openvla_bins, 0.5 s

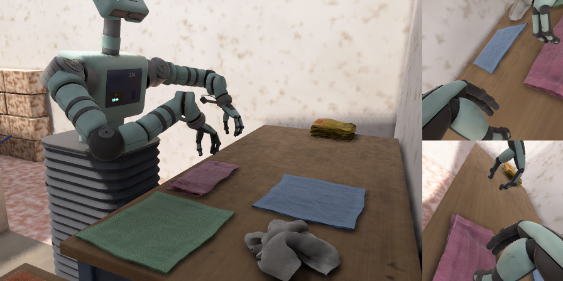R -15 39 1181, -2 97 25, 82 -13 56, 35, tips 13 15 105, 18 63 106, 4 63 106. L 81 -32 1348, -2 97 24, -74 -18 65, 30, tips 12 -18 105, 17 -61 106, 3 -61 105. Base. Camera 1214, 1 -97 -25

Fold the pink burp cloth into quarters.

151 128 159 128 78 113 111 128 128 128 128 128 128 128 128 128 165 116 148 128 119 125 95 128 128 128 128 128 128 128 128 128 128 128 128
